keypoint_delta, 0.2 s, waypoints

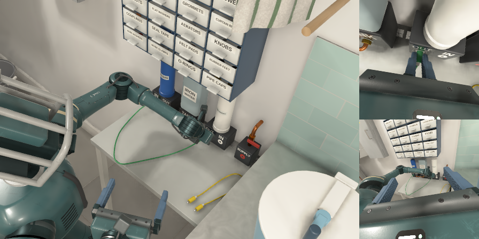R -43 695 444, 24 7 97, 97 -4 -24, 110. L 183 1104 975, 40 77 49, 77 1 -64, 13. Base. Camera 1149, 5 72 69, 100 -7 0

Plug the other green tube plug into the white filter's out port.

R501500501500500500500501501 L506502512492493517511493499 B500500500
